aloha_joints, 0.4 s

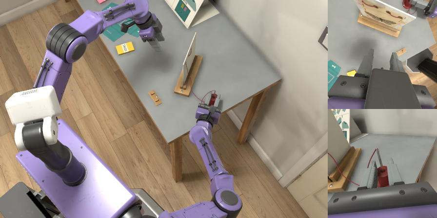R joints 62 24 82 78 -49 42 105, 672 -1 876, 89 42 -17, 43 -90 0, 26. L joints 141 1 -10 81 47 -64 -61, 616 261 1061, 20 -28 -94, -81 -58 0, 41. Torso joints 772. Base. Camera 69 -381 2162, 29 34 -89, 71 -71 -4
[2.462, 0.025, -0.181, 1.408, 0.814, -1.120, -1.073, 0.43, 1.087, 0.421, 1.431, 1.359, -0.852, 0.724, 1.839, 0.27, 0.772, 0.000, 0.000, 0.000]

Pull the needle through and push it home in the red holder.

[2.462, 0.025, -0.181, 1.408, 0.814, -1.119, -1.074, 0.43, 1.114, 0.555, 1.404, 1.596, -0.807, 0.837, 1.729, 0.48, 0.772, 0.000, 0.000, 0.000]
